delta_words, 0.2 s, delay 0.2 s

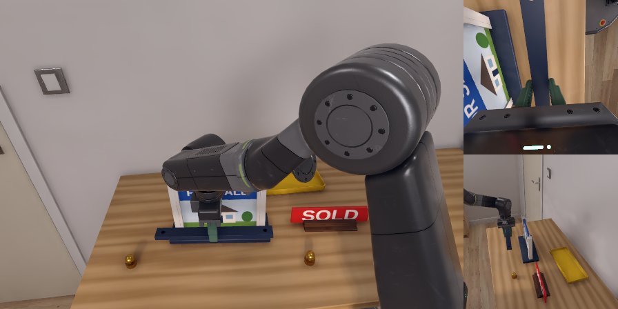R -62 541 492, 0 100 0, -1 0 -100, 29. Camera 682, -2 54 84, 100 3 0

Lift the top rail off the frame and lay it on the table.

R down 90 near 5 tipaway 0 close 29
